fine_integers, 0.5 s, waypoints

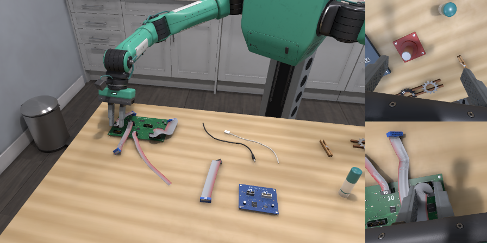R 827 -164 45, 32 18 -93, 55 -83 3, 24. L 464 522 188, 0 0 -100, 0 -100 0, 110. Camera 1176 503 603, -56 -56 -61, -70 71 -1
82724,-16351,4527,-28814,-8821,-5589,2363,46382,52249,18804,31394,-8,-36,11000

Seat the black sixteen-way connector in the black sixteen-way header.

83307,-15797,3749,-27864,-8453,-8700,1405,46360,52292,18796,31396,-5,-48,11000
